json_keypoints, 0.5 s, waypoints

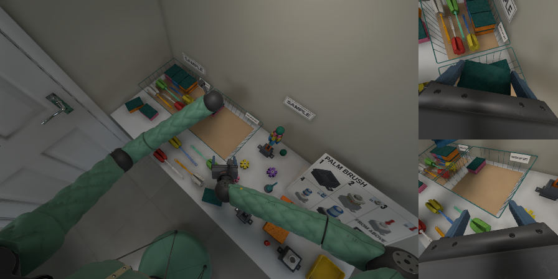R 685 -58 151, 75 33 -57, 41 -91 0, 88. L 924 152 213, 47 43 -77, 67 -74 0, 101. Base. Camera 399 -142 1040, 36 20 -91, 43 -90 -3
{"right": {"points": [594.9, -98.4, 219.6, 662.8, -9.3, 150.8, 706.7, -107.5, 151.0]}, "left": {"points": [867.3, 100.6, 305.4, 964.2, 107.3, 212.7, 883.2, 196.5, 212.8]}, "base": [0.0, 0.0, 0.000]}

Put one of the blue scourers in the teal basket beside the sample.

{"right": {"points": [541.3, -151.9, 218.7, 595.6, -53.8, 150.0, 653.2, -144.6, 150.1]}, "left": {"points": [920.9, 19.8, 209.9, 1013.4, 74.6, 133.0, 915.9, 127.2, 133.0]}}
